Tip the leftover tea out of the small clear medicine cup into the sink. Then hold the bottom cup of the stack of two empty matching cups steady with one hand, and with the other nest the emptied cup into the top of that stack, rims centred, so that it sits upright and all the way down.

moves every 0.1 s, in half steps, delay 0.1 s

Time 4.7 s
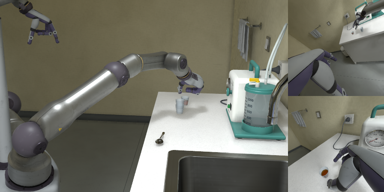C516 R553611668482576562598507521032t517514637i526589638m505536598r489530588 L384557687499600500412499452071t517512636i528386637m505464599r489470588

hold
R501502503t500501500i500499500
R502516513503502502500
R501530524508504502500t500503500i500497500
R501534529508504502500t500505500i500495500
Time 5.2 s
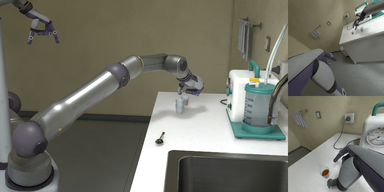C516 R553614670482575564598507520031t517514637i526588638m506536598r489530588 L384557687499600500412499452071t517512636i528386637m505464599r489470588

R498532529506504501500
R496528530t500504500i500495500
R492522528t500503500
R492520525i500496500m500500499r500500499
R494516522t500501500i500499500m500500501r500500501
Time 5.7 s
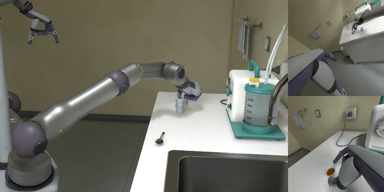C516 R552621677482572567598507518022t517520637i525582638m505536598r489530588 L384557687499600500412499452071t517512636i528386637m505464599r489470588

R495510516t500501500i500497500m500500499r500501500
Ri500501500m500500501r500500501
hold
Rt500502500i500497500
Rt500504500i500495500
Rt500504500
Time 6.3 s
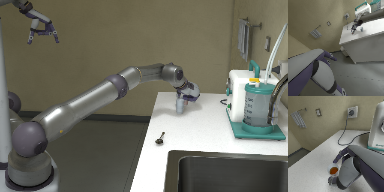C516 R551623680482572567598507518020t517521637i525580638m506536599r489531589 L384557687499600500412499452071t517512636i528386637m506464599r489470588

Rt500504500i500495500
Rt500499500i500499500
Rt500503500i500495499m500499498r500500498
Rt500504499m500498495r500499495
Rt500506499i499495499
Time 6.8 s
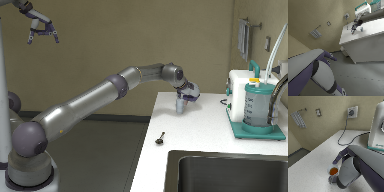C516 R551623680482572567598507518016t517523637i525575638m505536599r489530588 L384557687499600500412499452071t517512636i528386637m505464599r489470588

Rm500498495r500499495
Rm500498495r500499495
Rm500498495r500499495
R501496498m500499496r500499495 L503502499t500497501i499506501
R501480491 L521508496497500498500t500492501i499511501
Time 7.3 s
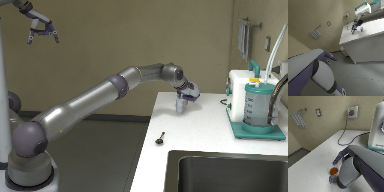C516 R551623680482572567598507518012t516525636i525575638m505533591r489529580 L384557687499600500412499452071t517512636i528386637m505464599r489470588

R503462480m500500498 L541514495491500495500t500489501i499514501
R504446458500498500500 L562522494488500493500t500488500i499512500
R505442438 L575526492486498492500t500489500i499511500
R507442413500498500500 L586530489485498491500t500489500i499511500
R505452395 L591532490483498490500t500498500i500501500
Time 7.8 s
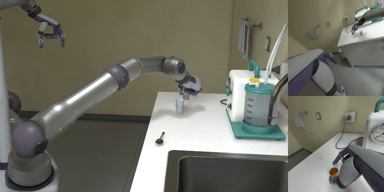C516 R552612672482572567598507519012t516525636i525575638m505533588r489528577 L397561686504600492413499451048t517498637i527403638m506464599r489470588

R508466383500498500500 L593532489485498491500t500490500i499507500m500501498r500500498
R505476381 L592532491485498491500t500499500i500502500m500499500r500499500
R506486379499498502500 L592532491485498491500t500496500i500504500m500499500r500500501
R506490379 L593532494486498492500t500498500i500503500m500500501r500500501
R507496378499498502500 L597532491486498492500t500487499i499513498m500502497r500501497
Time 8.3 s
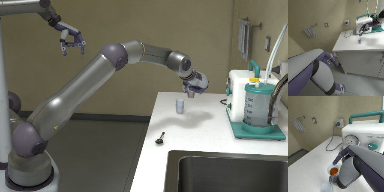C516 R554603641482572567598507520012t516525636i525575638m506533588r489528577 L422570683512597477413499450036t517490637i526411639m506463598r489469588

R505498377 L594532492486498492500t500499500i500500499m500501500r500499500
R503504380 L592532491486496492500t499500500i500496500m500500501r500500501
R504506378 L595532490486496492500t500504500m500499502
R503508380499498502500 L592532491489496491500
R504508378 L592534491489496491500
